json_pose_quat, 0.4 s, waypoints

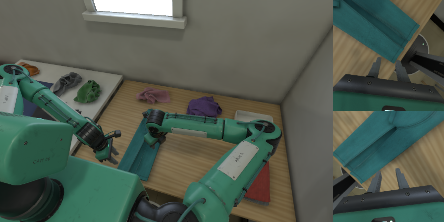R 431 -60 113, 4 11 -99, 88 -48 -2, 38. L 318 113 92, 2 -26 -97, -92 -39 8, 39. Base. Camera 50 -264 871, 60 22 -77, 28 -96 -5
{"right": {"position": [0.431, -0.060, 0.113], "rotation": [0.038, -0.859, -0.509, -0.048], "gripper": 0.038}, "left": {"position": [0.318, 0.113, 0.092], "rotation": [0.102, 0.831, -0.541, 0.080], "gripper": 0.039}, "base": [0.000, 0.000, 0.000]}

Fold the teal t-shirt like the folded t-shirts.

{"right": {"position": [0.304, -0.036, 0.069], "rotation": [0.039, -0.714, -0.695, -0.079]}, "left": {"position": [0.296, 0.098, 0.067], "rotation": [0.041, 0.712, -0.696, 0.086]}}
